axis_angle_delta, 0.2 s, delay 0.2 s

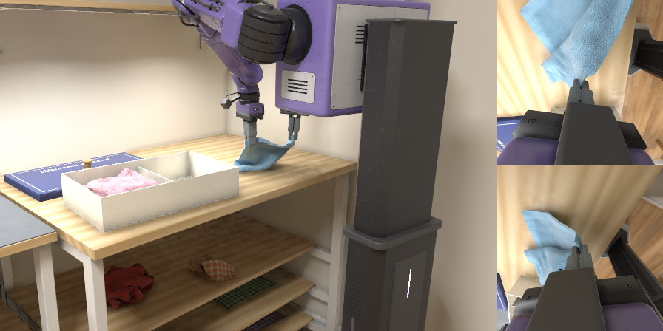R 445 -180 118, -1 8 -100, -75 -66 -5, 6. L 462 -16 120, -1 -7 -100, -99 14 0, 5. Base. Camera -740 873 455, 78 -57 -27, -59 -81 1

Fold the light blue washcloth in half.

right position: -0.4 -0.4 6.3; rotation: 0.38 0.21 -0.90 6.0; gripper: 0.5
left position: -2.4 0.7 6.5; rotation: -0.22 0.02 0.97 8.6; gripper: 0.0
base: 0.0 0.0 0.0
